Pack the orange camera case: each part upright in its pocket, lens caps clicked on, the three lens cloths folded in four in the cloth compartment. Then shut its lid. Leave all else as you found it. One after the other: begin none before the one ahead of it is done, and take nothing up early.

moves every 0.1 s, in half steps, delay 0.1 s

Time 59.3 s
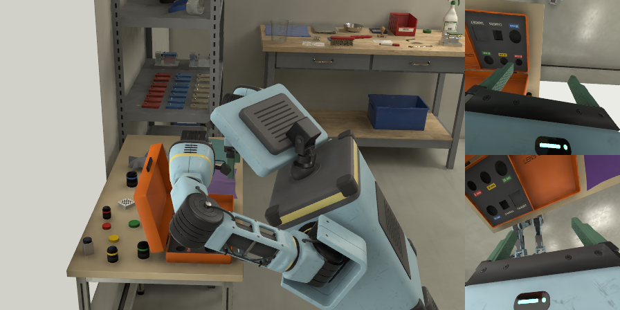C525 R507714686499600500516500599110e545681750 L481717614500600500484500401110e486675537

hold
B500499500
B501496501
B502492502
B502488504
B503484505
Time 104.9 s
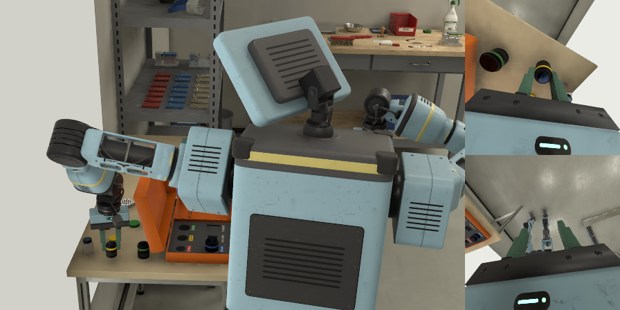C525 R605693643500600501598500481058e672663614 L418755629500600500403500476031e410646574

L471410490
L474408490499500499500
L480404495499498499500
L487402502500496500500
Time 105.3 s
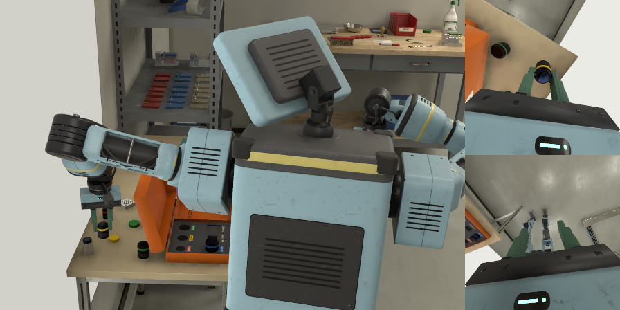C525 R605693643500600501598500481058e672663614 L412736627500600500403500476031e414638563

L496402504501494499500e514482467
L503402508501492499500
L506404511500492500500
L511406515497490500500
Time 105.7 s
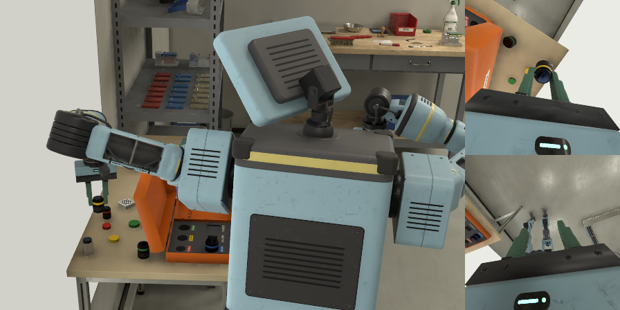C525 R605693643500600501598500481058e672663614 L411717628500600501404500472031e417632555

L525412520499482499500
L541424524500476500500
L552446526500470500500
L558468526500468500500
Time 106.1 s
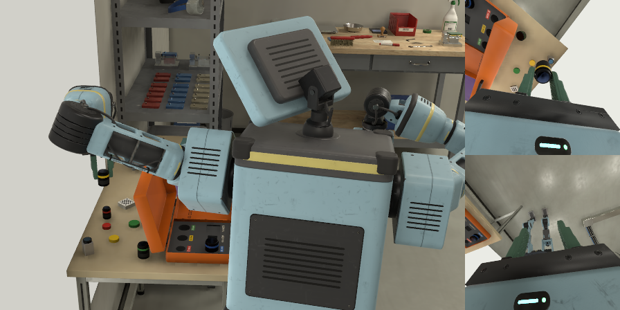C525 R605693643500600501598500481058e672663614 L416696632500600500408500460031e419628556

L561486526500468500500
L561494526501466499500
L562498527501466499500
L561500526500466500500
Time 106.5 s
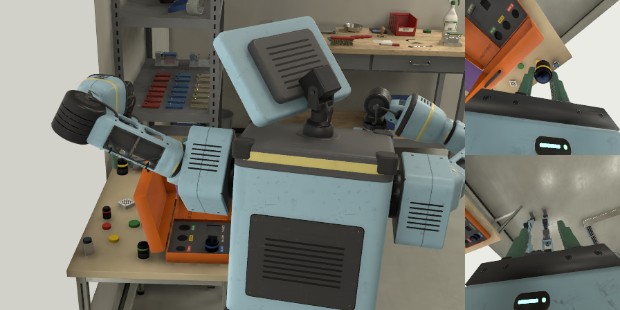C525 R605693643500600501598500481058e672663614 L429691638500600500421500438031e420624562

L562500524500466500500
L562498524501468499500
L562498524501468499500
L562498524500466500500
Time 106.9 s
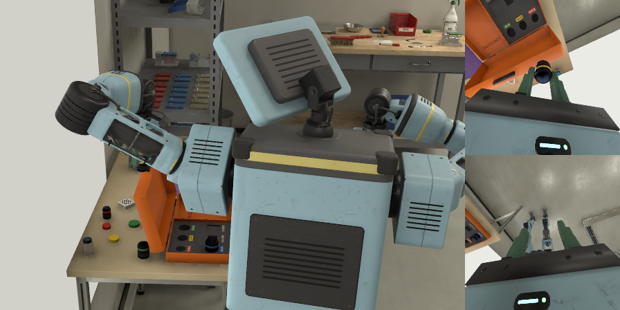C525 R605693643500600501598500481058e672663614 L442691644500600500439500421031e420622570

L563500526500466500500
L561500526500466500500
L562506524501466499500
L562516521501466499500
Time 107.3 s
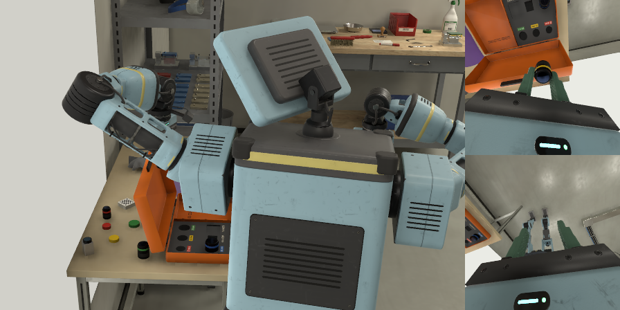C525 R605693643500600501598500481058e672663614 L453691648500600500458500409031e421619581

L559532519500468500500e528476555
L555550517500468500500
L546570512503472500500
L533584506503478500500
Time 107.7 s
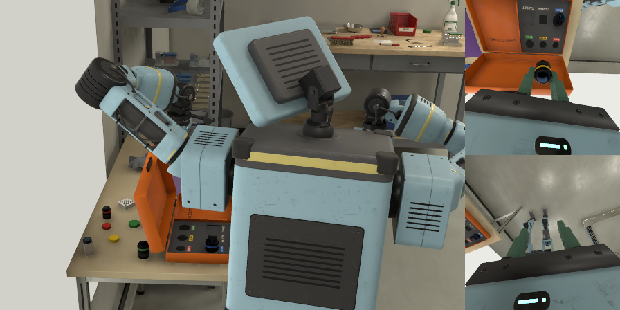C525 R605693643500600501598500481058e672663614 L468698653500600499485499401031e427615595

L521596500501484499500
L510598498501488499500
L500600497e514524559
L494596497501496501500e512530558
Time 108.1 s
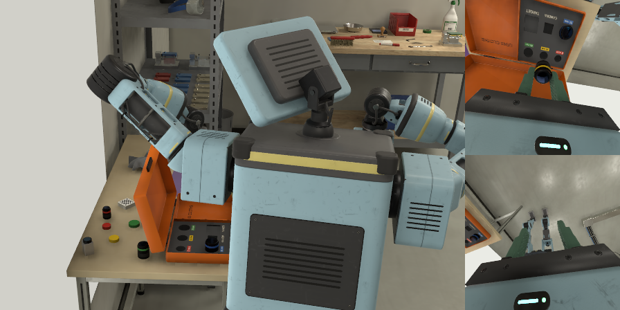C525 R605693643500600501598500481058e672663614 L473715654500600500497500400031e430617608

L490590496e509534552
L487580496500500500500
L489556498
L494534497
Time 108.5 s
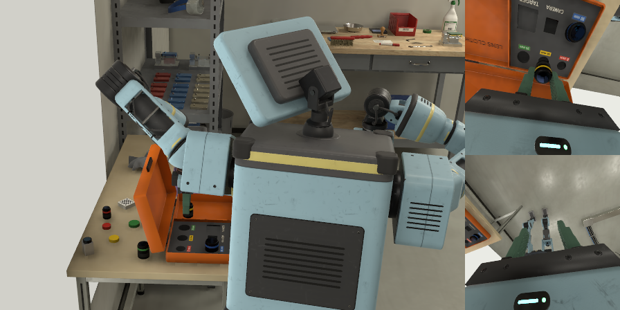C525 R605693643500600500598500481058e672663614 L472737653500600500500500400031e432625620

L497516497
hold
hold
L500504500
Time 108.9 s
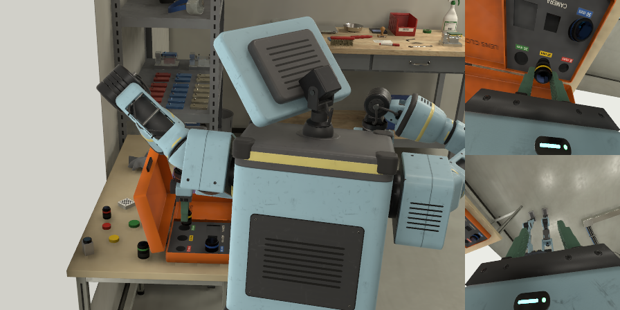C525 R605693643500600501598500481058e672663614 L471742652500600500500500400031e432627622

L497508500
L494516497
L493524496
L490528496
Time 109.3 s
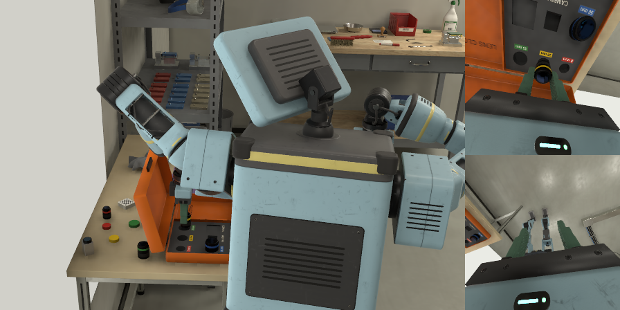C525 R605693643500600501598500481058e672663614 L470744652500600500500500400031e432629622

L490530496
L494530497
L497528497
L499520499
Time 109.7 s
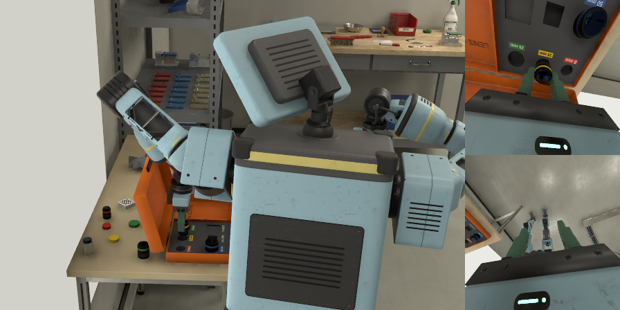C525 R605693643500600501598500481058e672663614 L468751651500600500500500400031e431633625

L500512500
hold
hold
L500500500
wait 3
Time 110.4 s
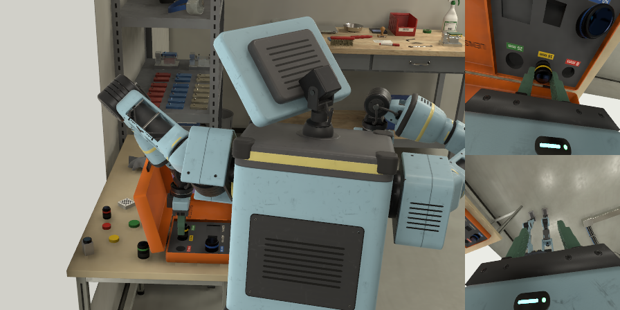C525 R605693643500600501598500481058e672663614 L468753651500600500500500400031e431635626

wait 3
L500500500
L500504500
L500508500
L500510500
L501510501
L501514501
